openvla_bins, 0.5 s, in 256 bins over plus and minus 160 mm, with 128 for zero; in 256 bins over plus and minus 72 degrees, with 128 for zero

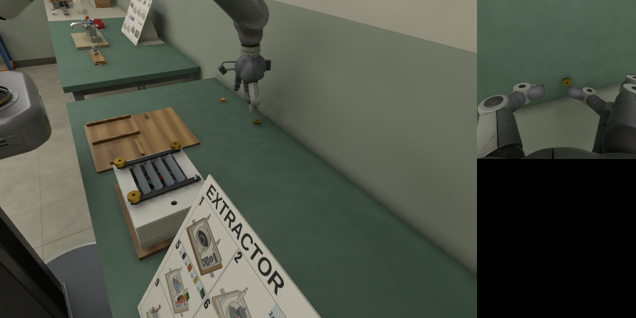R 42 -189 910, 3 76 65, -17 -64 75, 37, tips 0 -32 158, 30 123 158, 0 29 160, -30 123 159. Base. Camera 511, 5 -78 -63

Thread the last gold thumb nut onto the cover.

151 141 180 131 101 105 62 128 128 128 128 128 128 128 128 128 128 128 128 128 128 128
